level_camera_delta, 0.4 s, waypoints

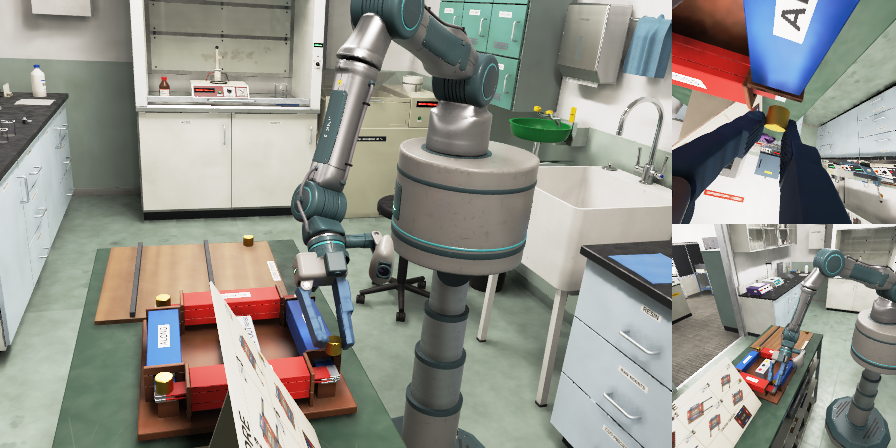R 42 498 816, 21 65 -73, 96 0 27, 25. Base. Camera 1492, 2 35 94, 100 -6 0

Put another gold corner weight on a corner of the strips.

R503522488500500500475 B500500500
